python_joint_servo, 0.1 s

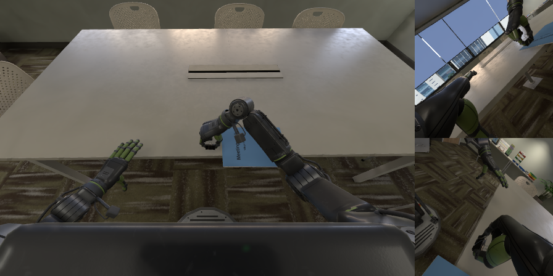R joints 33 15 -39 94 61 -87 -46, 412 -11 820, -3 -2 -100, -5 100 -2, 17, tips 20 24 124, 15 67 125, 6 45 63, -11 43 56, -22 42 51. L joints -51 50 8 127 3 -9 37, 317 290 806, 43 -14 -89, -84 29 -45, 96, tips 15 36 106, 26 -143 96, 4 -153 102, -17 -145 97, -39 -125 83. Torso joints 424. Base. Head 0 57. Camera 90 1 1379, 54 0 -84, 0 -100 0
right.servo_j([0.578, 0.266, -0.685, 1.645, 1.073, -1.525, -0.804])
right.gripper.move(0.017)
right.move_thumb(0.020, 0.024, 0.124)
right.move_index(0.015, 0.067, 0.125)
right.move_middle(0.006, 0.045, 0.063)
right.move_ring(-0.011, 0.043, 0.056)
right.move_little(-0.022, 0.042, 0.051)
left.servo_j([-0.889, 0.876, 0.136, 2.221, 0.052, -0.165, 0.650])
left.gripper.move(0.096)
left.move_thumb(0.015, 0.036, 0.106)
left.move_index(0.026, -0.143, 0.096)
left.move_middle(0.004, -0.153, 0.102)
left.move_ring(-0.017, -0.145, 0.097)
left.move_little(-0.039, -0.125, 0.083)
torso.move(0.424)
base.move(0.000, 0.000, 0.000)
head.move(0.000, 1.001)

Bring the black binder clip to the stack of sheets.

right.servo_j([0.671, 0.230, -0.739, 1.490, 1.202, -1.615, -1.065])
right.gripper.move(0.002)
right.move_thumb(0.021, 0.051, 0.116)
right.move_index(0.019, 0.043, 0.117)
right.move_ring(-0.010, 0.044, 0.056)
left.move_middle(0.004, -0.153, 0.103)
left.move_ring(-0.017, -0.144, 0.098)
left.move_little(-0.038, -0.125, 0.084)
head.move(-0.002, 1.001)
